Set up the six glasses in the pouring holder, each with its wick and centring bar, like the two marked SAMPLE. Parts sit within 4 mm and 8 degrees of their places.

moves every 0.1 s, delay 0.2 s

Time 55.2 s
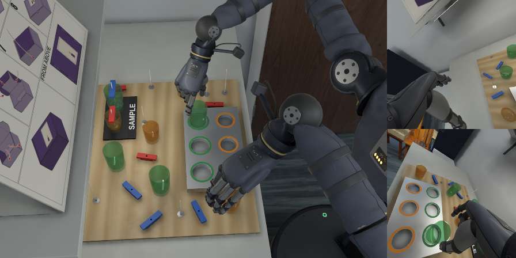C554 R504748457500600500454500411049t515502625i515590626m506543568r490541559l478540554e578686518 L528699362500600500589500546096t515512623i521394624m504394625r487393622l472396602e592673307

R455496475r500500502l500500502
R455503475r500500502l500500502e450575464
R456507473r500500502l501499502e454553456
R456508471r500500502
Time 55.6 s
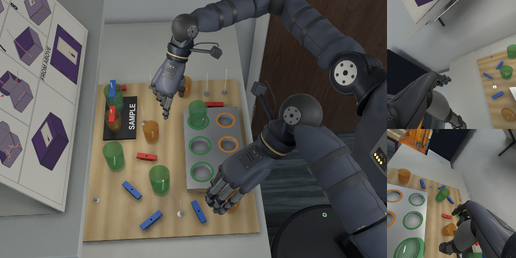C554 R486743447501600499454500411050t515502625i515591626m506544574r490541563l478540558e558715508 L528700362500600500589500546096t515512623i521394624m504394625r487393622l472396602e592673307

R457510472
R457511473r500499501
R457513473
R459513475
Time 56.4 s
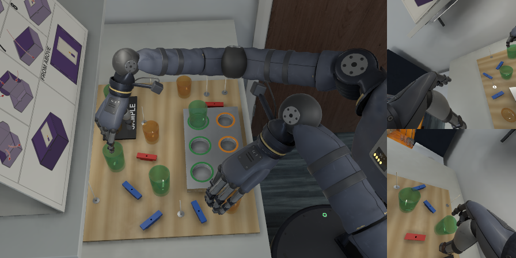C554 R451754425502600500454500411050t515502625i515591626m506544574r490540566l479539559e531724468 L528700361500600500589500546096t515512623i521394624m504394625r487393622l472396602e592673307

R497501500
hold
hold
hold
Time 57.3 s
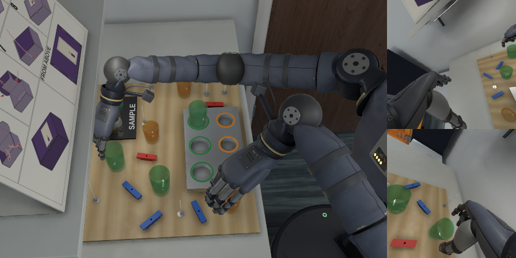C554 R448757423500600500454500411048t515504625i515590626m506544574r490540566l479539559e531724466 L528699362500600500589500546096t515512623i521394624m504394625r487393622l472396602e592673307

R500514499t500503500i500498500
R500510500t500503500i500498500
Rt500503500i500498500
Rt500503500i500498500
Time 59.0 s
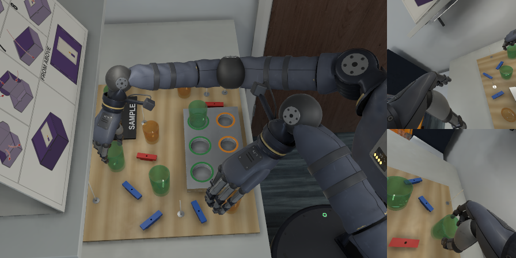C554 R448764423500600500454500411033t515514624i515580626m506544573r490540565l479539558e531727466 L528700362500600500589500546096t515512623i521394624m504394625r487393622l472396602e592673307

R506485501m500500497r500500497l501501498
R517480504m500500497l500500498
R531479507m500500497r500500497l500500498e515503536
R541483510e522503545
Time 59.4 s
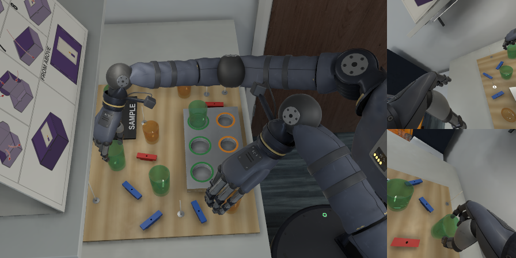C554 R450760424500600500454500411032t515516625i515581626m506544569r490540561l479540555e533727470 L527700361500600500589500546096t515512623i521394624m504394625r487393622l472396602e592673307

R547488511m500500497r500501497l500501498
R549492510
R549494510m500500497r500501498l500501498
R549496510
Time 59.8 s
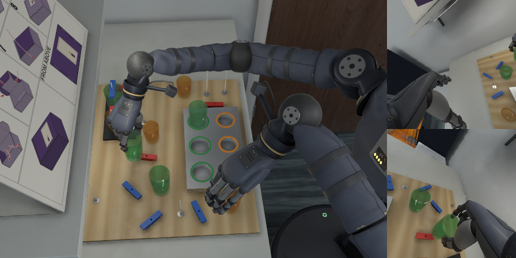C554 R468753428499600500454500411032t515516625i515581626m506544566r490541558l479540553e544728490 L528699362500600500589500546096t515512623i521394624m504394625r487393622l472396602e592673307

R549498511
R549498511t500512498m500501499r500501499l500501499
R548499510
R546500509
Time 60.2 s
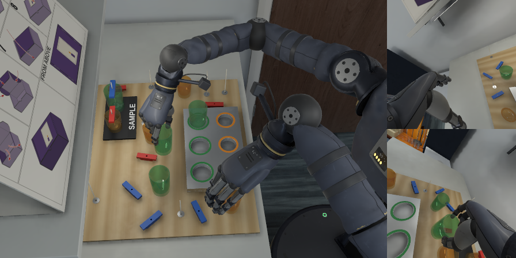C554 R489752432499600500454500411032t515516625i515581626m506544564r490541557l478541551e558718508 L528700362500600500589500546096t515512623i521394624m504394625r487393622l472396602e592673307

R541501508r499501499e531430517
R529504506e522452507
R517505504
R507505503
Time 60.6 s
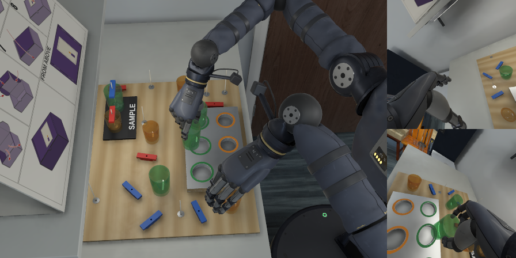C554 R507753436500600500454500411032t515516624i515581626m506545563r490542556l478542551e571691516 L528699362500600500589500546096t515512623i521394624m504394625r487393622l472396602e592673307

R501501501
hold
hold
R501505501500500499500
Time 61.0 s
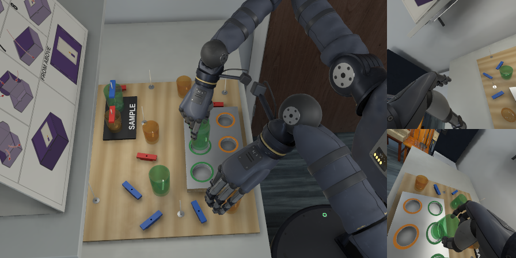C554 R510754437500600500454500411032t515516624i515581626m506545563r490543556l478542551e572689516 L527700362500600500589500546096t515512623i521394624m504394625r487393622l472396602e592673307

R501511503499500498500
R500514502
R499514501
R500512500
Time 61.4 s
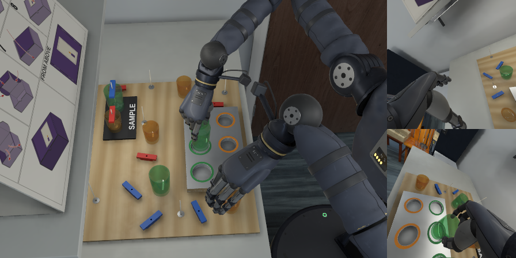C554 R510757438502600499454500411032t515516624i515581626m506545563r490543556l478542551e571690516 L528699362500600500589500546096t515512623i521394624m504394625r487393622l472396602e592673307

R501507500
R501503500
hold
hold
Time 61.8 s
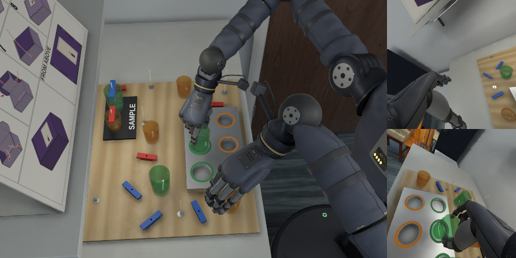C554 R510762438502600499454500411032t515516624i515581626m506545563r490543556l478542551e571691516 L528700362500600500589500546096t515512623i521394624m504394625r487393622l472396602e592673307

Rt501506499i501494499
R500499499t500499500i500499500
Rt500499500i500502500
R500498500t500498500i500503500
R500492500t500497500i500504500
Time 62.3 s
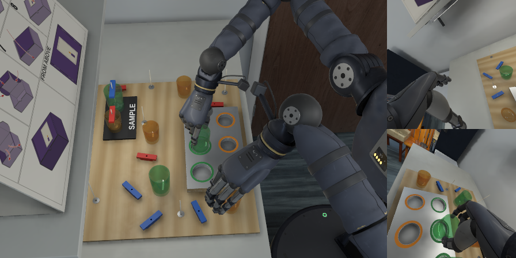C554 R510762438502600499454500411034t515514624i515581625m506545563r490543556l478542551e571691516 L528700362500600500589500546096t515512623i521394624m504394625r487393622l472396602e592673307

R498484501t500492500i500506500m500499503r500499502l500499501
R490477503i500504500m500499506r501497503l501497503
R479475505r500498506l500499504
R466484508m500500506r500499504l501498505
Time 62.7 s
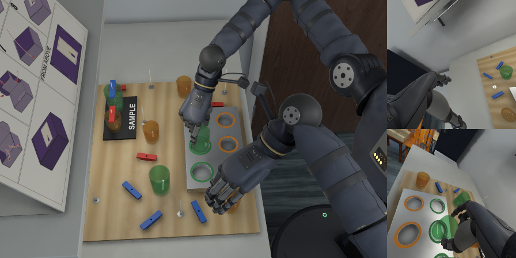C554 R509757438502600499454500411041t515509624i515587626m506544565r490542557l478542551e571690516 L528699362500600500589500546096t515512623i521394624m504394625r487393622l472396602e592673307

R456496511501500501500m500500505r500500503l501499506
R452507513m500500505r500500502
R453513513r500500502l500500503
R457515512r500500502
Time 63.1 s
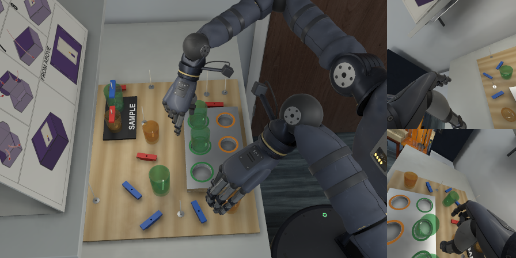C554 R494752442501600500454500411045t515506624i515588626m506544572r490540562l479539557e563709512 L528699362500600500589500546096t515512623i521394624m504394625r487393622l472396602e592673307

R462515510r500500502l500500501
R473515506r500500502
R483512504r500500502
R493507502
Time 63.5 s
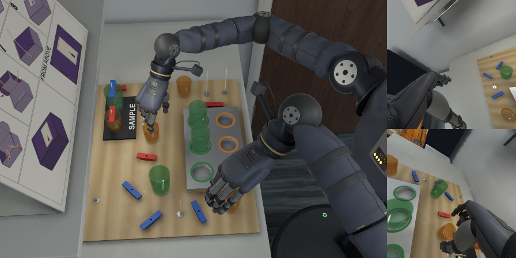C554 R476758447501600499454500411045t515506624i515588625m506544574r490540564l478539560e553724502 L528699362500600500589500546096t515512623i521394624m504394625r487393622l472396602e592673307

R498502501
R500500500500500501500
R500499500500500501500
hold
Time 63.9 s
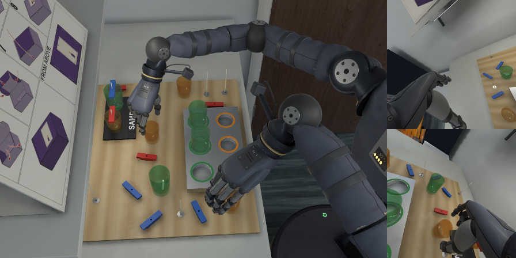C554 R473761447501600500454500411045t515506624i515588625m506544574r490540566l478539560e553725501 L528699362500600500589500546096t515512623i521394624m504394625r487393622l472396602e592673307

hold
hold
R501505499t500505500i500495500
R501510499
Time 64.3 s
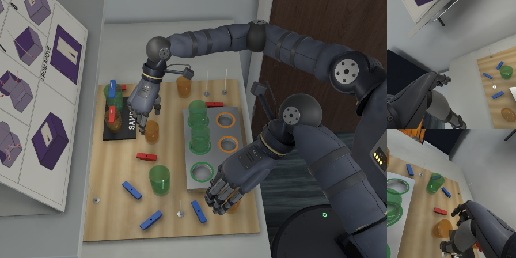C554 R473761448500600500454500411045t515506624i515588625m506544574r490540566l478539560e553725501 L528699362500600500589500546096t515512623i521394624m504394625r487393622l472396602e592673307

R500514500
R500516500t500504500i500495500
R500515500t500504500i500495500
R500511500t500504500i500495500
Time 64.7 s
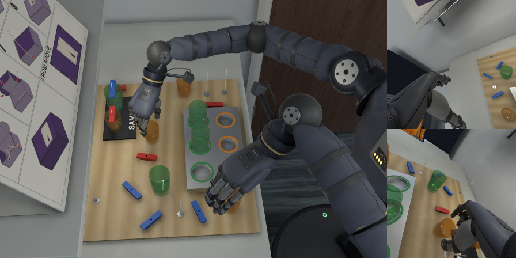C554 R473766447500600500454500411038t515510624i515582626m506544574r490540566l478539560e553727501 L528699362500600500589500546096t515512623i521394624m504394625r487393622l472396602e592673307

R500506500t500503500i500495500
Rt500503500i500495500
Rt501504500i500495500
Rt501504500i499500500
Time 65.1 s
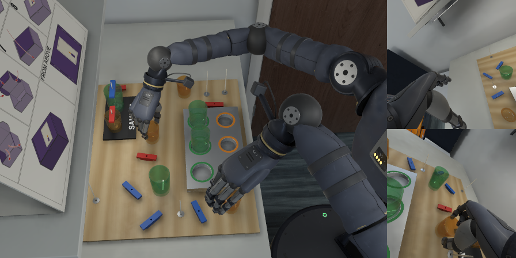C554 R473770447500600500454500411030t515515624i515576626m506544574r490540566l478539560e554728501 L528699362500600500589500546096t515512623i521394624m504394625r487393622l472396602e592673307

Rt501500500i500499500
Rt500503500i501494499m500500499l500500499
R501498500t500507499i501489498m500500497r500500497l501501498
R501490500t500511499i501487498l501500497
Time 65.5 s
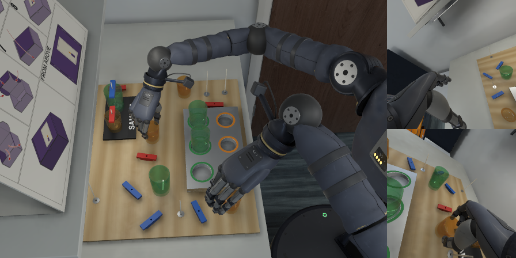C554 R473770447500600500454500411029t515516624i515576626m506544574r490540566l478539560e554728501 L528699362500600500589500546096t515512623i521394624m504394625r487393622l472396602e592673307

R503479499t500512498i501489498m500500497r500500497l501501497
R510466498500498500500t500513498i501489498m500500497r500500497
R519458497500496500500m500500497r500500497l501500498
R530457495500495500500m500500497l500500498
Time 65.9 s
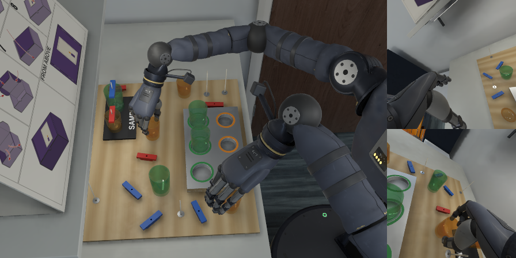C554 R475761447500600500455500411027t515517624i515573625m506544570r490540562l479540556e554725502 L527700362500600500589500546096t515512623i521394624m504394625r487393622l472396602e592673307

R538461494500494500500m500500497r500500497l500500498
R544467493500493500500
R548472492500492500500m500500497r500501497l500501498
R552477491500491499500e532432519
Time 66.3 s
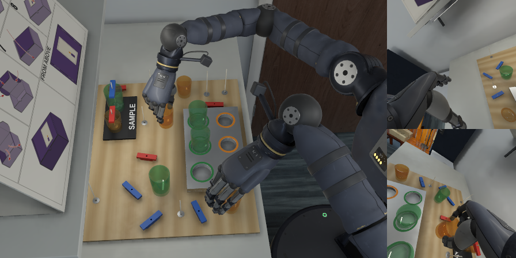C554 R490745445499600500463500407026t514517624i515573625m506544567r490540559l479540554e561712511 L528700362500600500589500546096t515512623i521394624m504394625r487393622l472396602e592673307

R554482491499490499500m500500497l500501498e534435512
R554489491499491499500
R553499492499491499500m500501498r500501499l500501499
R548515493499492499500
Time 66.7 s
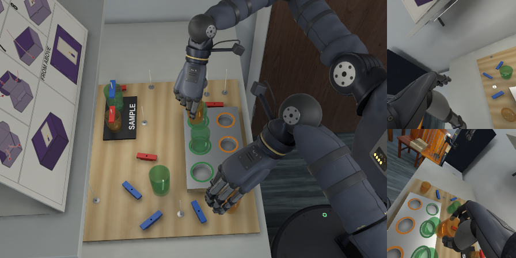C554 R513737441499600501476500403026t514517624i515573625m506544563r490541557l478541552e575686517 L528700361500600500589500546096t515512623i521394624m504394625r487393622l472396602e592673307

R540530494500493499500
R527541496500495500500r499501499 L500500500
R515544497500497500500
R507536498
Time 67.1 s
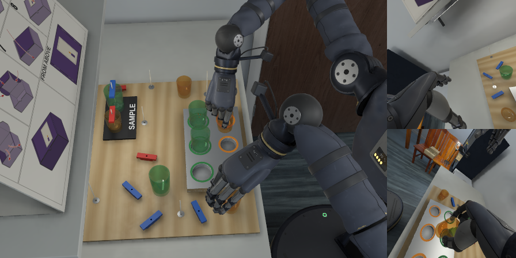C554 R530748438500600500486500401027t514517624i515573625m506545562r490542556l478542551e583680518 L528699362500600500589500546096t515512623i521394624m504394625r487393622l472396602e592673307

R502524500
R500512500
hold
hold
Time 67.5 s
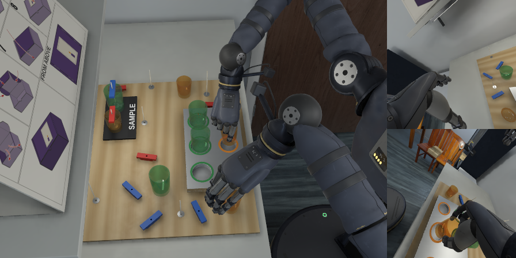C554 R532760438500600500487500401027t514517624i515573625m506545562r490542556l478542551e580683518 L528700362500600500589500546096t515512623i521394624m504394625r487393622l472396602e592673307

hold
R502505501500500504500
R504512501500500507500
R504516501500500505500
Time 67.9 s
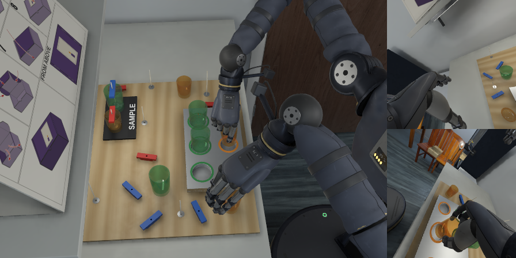C554 R532761438498600500487500401027t514517624i515573625m506545562r490542556l478542551e580682518 L528700362500600500589500546096t515512623i521394624m504394625r487393622l472396602e592673307

R502516500
R499514500
R499510500
hold
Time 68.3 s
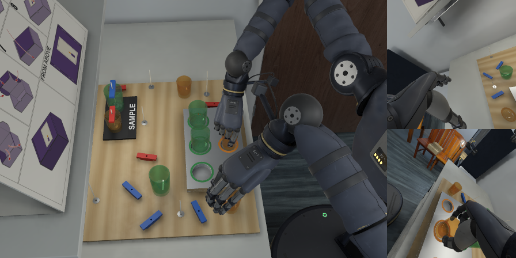C554 R532768438494600500487499401027t514517624i515573625m506545562r490542556l478542551e579683518 L528699362500600500589500546096t515512623i521394624m504394625r487393622l472396602e592673307

hold
hold
R500500499
hold
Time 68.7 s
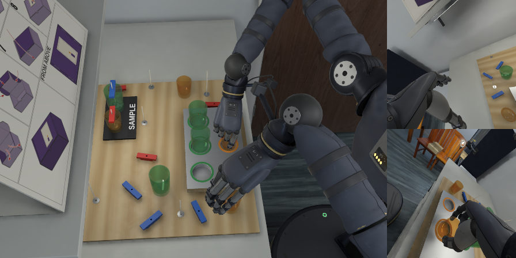C554 R533769438494600500487499401027t514517624i515573625m506545562r490542556l478542551e579683518 L528699362500600500589500546096t515512623i521394624m504394625r487393622l472396602e592673307

hold
Rt501509499i501491499r500501500
R500499500t500503500i500497500
Rt500499500i500501500r500499500
R500498500t500498500i500502500r500499500
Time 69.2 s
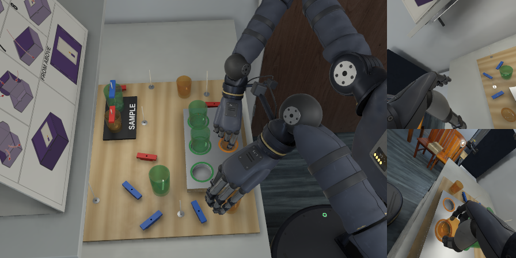C554 R532769438494600500487499401027t515517624i515574625m506545562r490543556l478542551e579683518 L528699362500600500589500546096t515512623i521394624m504394625r487393622l472396602e592673307

R500491500t500497500i500503500
R499482499t500496500i500504500
R495470496t500488500i500512500m500499505r500500503l501498502
R488461491t500488500i500514500m500499506r500499504l500499503e501497500
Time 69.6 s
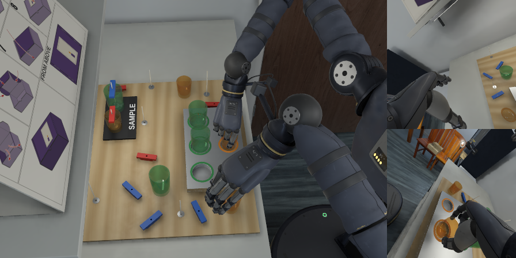C554 R532765438493600500487499401032t514514624i515577625m506545562r490542556l478542551e580682518 L528699362500600500589500546096t515512623i521394624m504394625r487393622l472396602e592673307

R477463484500500499500t500491500m500501507r500499507l501498506e485511498
R468471478t501497500m500500506
R463483475500499498500m500500505r500500504l500500503
R462493475500500498500m500499504r500500502l500500502
